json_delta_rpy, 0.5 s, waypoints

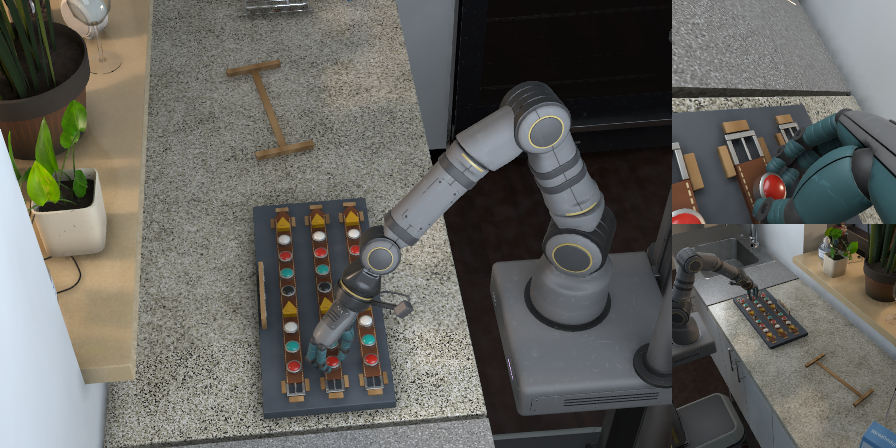R 479 119 41, 0 0 -100, 86 51 0, 18, tips 12 23 104, 19 54 105, 5 54 105. Base. Camera 512 1194 1481, -3 -69 -72, -100 7 -3

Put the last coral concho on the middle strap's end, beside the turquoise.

{"arm": {"position": {"x": 0.2, "y": -0.7, "z": -3.7}, "grip": 0.05, "thumb": {"thumb_x": 0.0, "thumb_y": 2.5, "thumb_z": -1.0}, "index": {"index_x": 0.0, "index_y": -2.0, "index_z": -0.5}, "middle": {"middle_x": 0.0, "middle_y": -2.1, "middle_z": -0.5}}}
